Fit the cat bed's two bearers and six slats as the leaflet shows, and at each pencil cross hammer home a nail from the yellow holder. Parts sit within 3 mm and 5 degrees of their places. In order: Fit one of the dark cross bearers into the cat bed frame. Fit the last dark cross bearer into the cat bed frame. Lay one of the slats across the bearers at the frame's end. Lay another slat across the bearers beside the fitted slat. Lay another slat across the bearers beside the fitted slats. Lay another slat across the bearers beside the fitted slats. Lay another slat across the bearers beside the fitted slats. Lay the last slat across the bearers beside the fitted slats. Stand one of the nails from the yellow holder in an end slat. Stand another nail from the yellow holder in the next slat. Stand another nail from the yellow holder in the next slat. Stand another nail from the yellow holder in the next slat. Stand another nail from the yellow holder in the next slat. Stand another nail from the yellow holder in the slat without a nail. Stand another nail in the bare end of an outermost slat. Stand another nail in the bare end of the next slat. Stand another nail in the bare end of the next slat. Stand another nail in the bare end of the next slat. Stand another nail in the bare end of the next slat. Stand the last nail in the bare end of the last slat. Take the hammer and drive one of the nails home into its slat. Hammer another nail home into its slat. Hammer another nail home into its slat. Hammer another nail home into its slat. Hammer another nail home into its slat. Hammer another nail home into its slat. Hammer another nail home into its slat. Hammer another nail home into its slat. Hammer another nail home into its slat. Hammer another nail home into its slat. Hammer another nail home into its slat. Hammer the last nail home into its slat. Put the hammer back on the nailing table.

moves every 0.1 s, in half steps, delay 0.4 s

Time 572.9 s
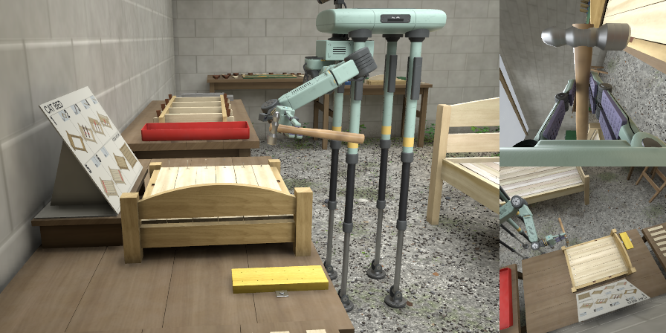C515 R535579622524509403488599507022e603527691

R422640508507500455500
R428620509504500462500
R533436499495500517500
R592338496497502544500
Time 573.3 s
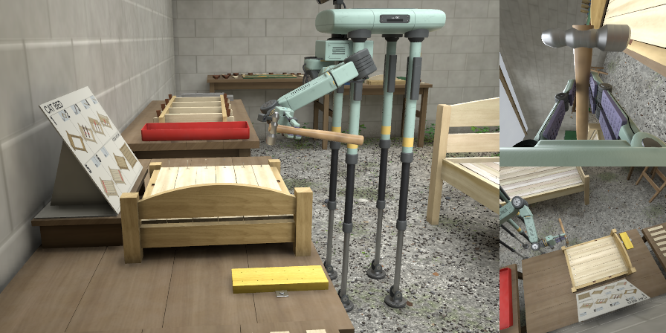C515 R540571621523508403480598504023e603528691

R522406501498502510500
R426536517505502468500
R417584515504500464500
R467550507e442524485
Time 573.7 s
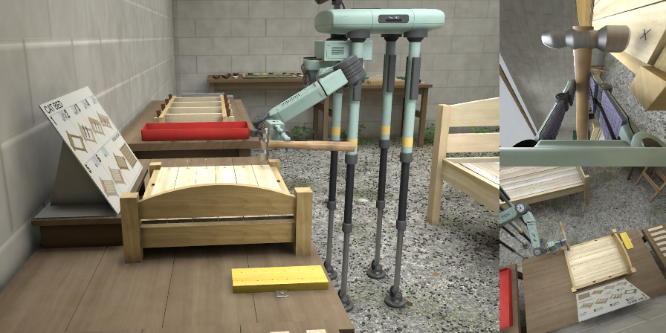C515 R535579622524508403487599505023e594533688

R504514501
R504504501
R500500500500500500500
hold
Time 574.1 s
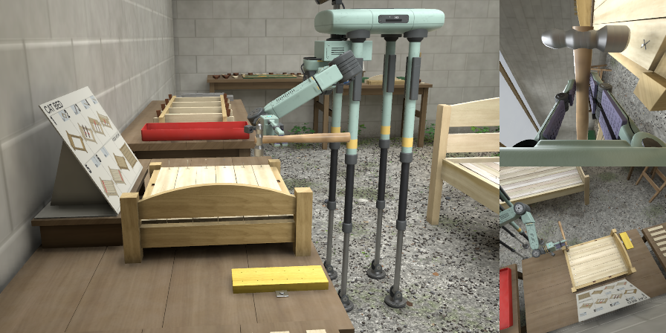C515 R527582624525507403499600507022e590529688

hold
hold
R552436490496500528500
R588398484493500545500
